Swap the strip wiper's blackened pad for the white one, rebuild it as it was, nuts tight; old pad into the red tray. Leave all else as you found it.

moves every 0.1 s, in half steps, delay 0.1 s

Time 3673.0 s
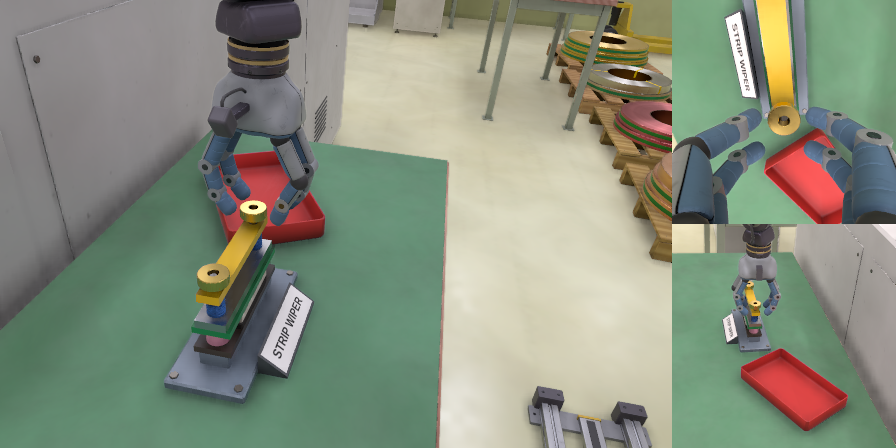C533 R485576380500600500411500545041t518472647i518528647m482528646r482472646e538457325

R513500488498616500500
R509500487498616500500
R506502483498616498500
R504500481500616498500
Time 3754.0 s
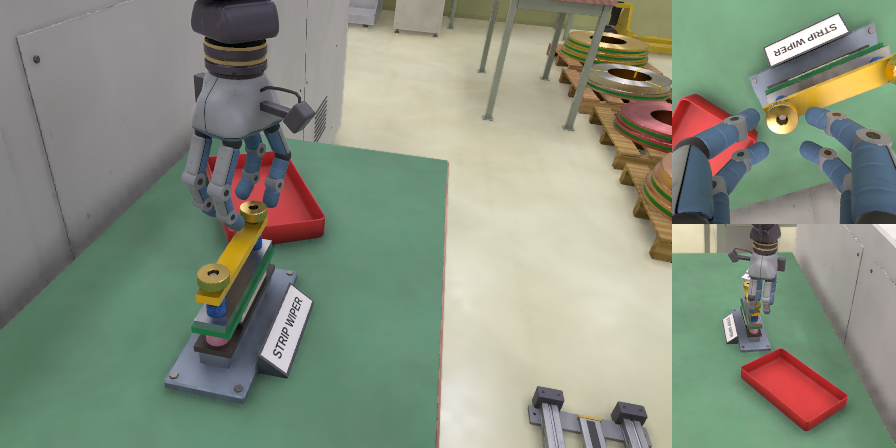C533 R480576379500600500432500426041t519471647i518528647m482525646r482474646e536458325

R515500508500608500500
R515500506500608500500
R516500502498608500500m500501500r500499500
R516502500498608500500
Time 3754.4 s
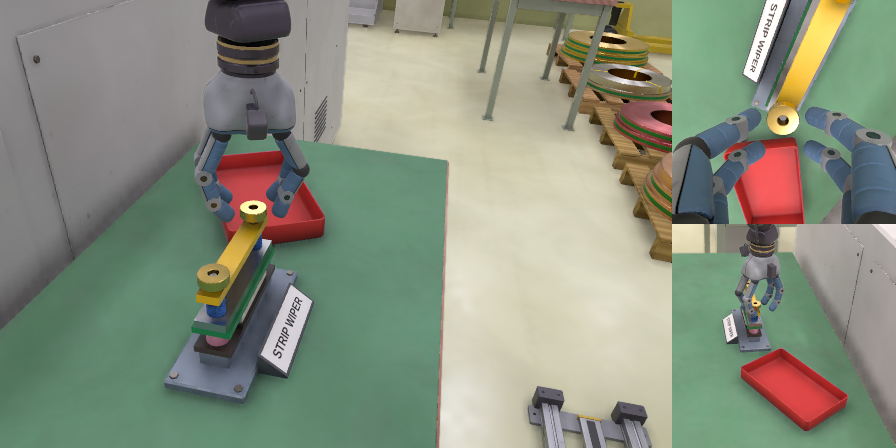C533 R483576380500600500400500493040t519471647i518528647m482527647r482473647e537458326

R516500498498608498500
R516500496500608498500
R515500492500610500500
R513500486500610500500
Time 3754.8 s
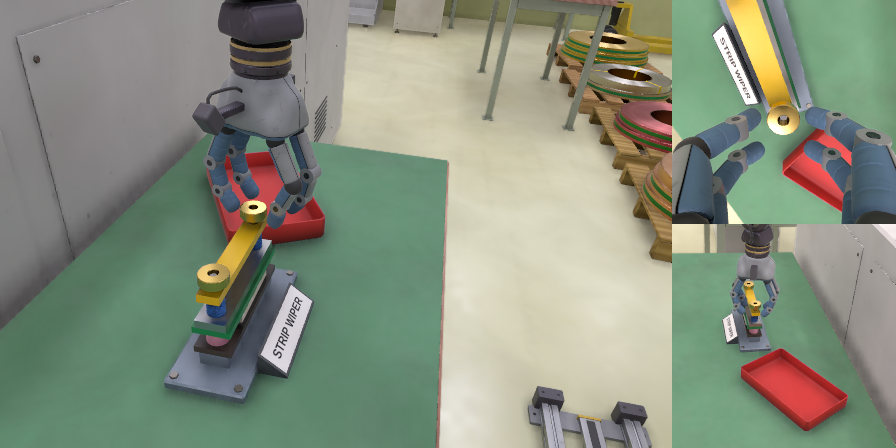C533 R486576379500600500423500564040t519471647i518528647m482528647r482472647e539457325

R507500489498586500500
R503500494500544500500
hold
hold
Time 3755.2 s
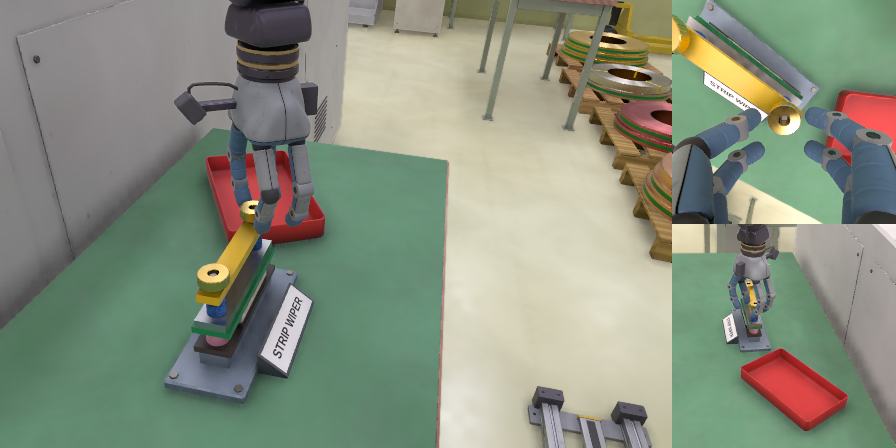C533 R487576378500600501453499588040t519471647i518528647m482528647r482472647e540456324

hold
Rt500504500i500496500m500497500r500503500
Rt500506500i500495500m500495500r500505500
Rt500506500i500495500
Rt500506500i500495500m500495500r500505500
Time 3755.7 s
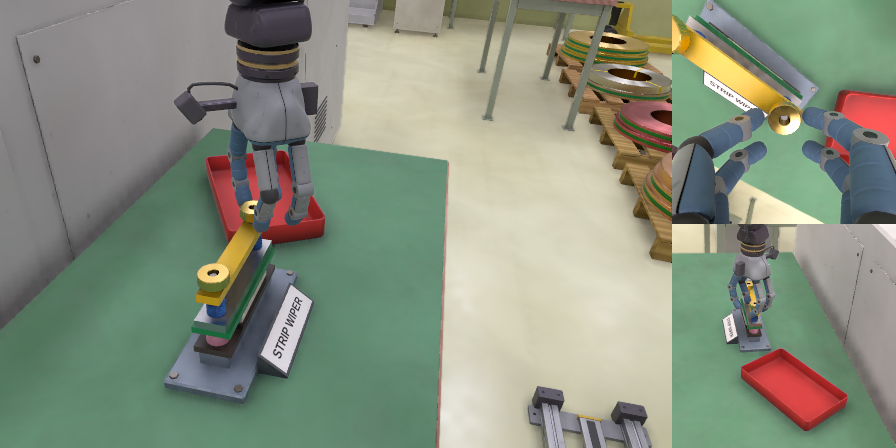C533 R487576378500600501453499588031t519477647i518524647m482524647r482476647e540456324

Rt500505500i500495500m500495500r500505500
Ri500495500m500495500r500505500
Rt500504499i500495499m500496499r500504499
Rt500508497i500489496m500492497r500508497
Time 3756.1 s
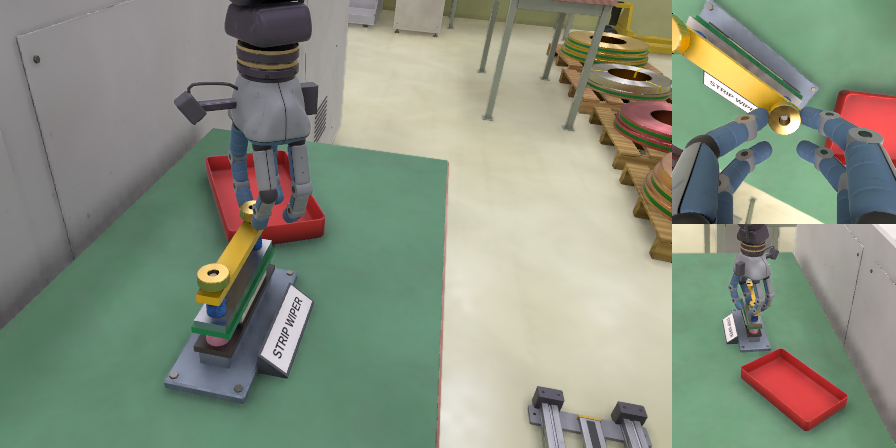C533 R487576378500600501453499588026t519479647i518522647m482519646r482481646e540456324

Rt500512495i500483493m500487494r500513494
Ri500484494m500489496r500511496
R500500502500496500500t500513496i500482494m500491497r500509497
R498500502500486500500
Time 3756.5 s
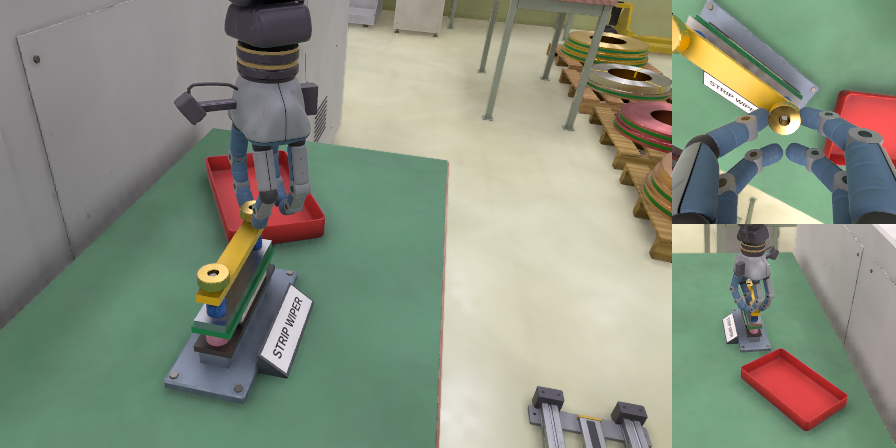C533 R487576378500600501452500588024t519481647i518521647m482507642r482493642e540456324

R496500504500470500500t500512496i500483494m500498500r500502500
R495500507500450500500t500510497i500486496m500501501r500499501
R493500509500428500500t500508497i500489497m500504502r500496502
R489500509500406500500t499506498i500492498m500506502r500494502
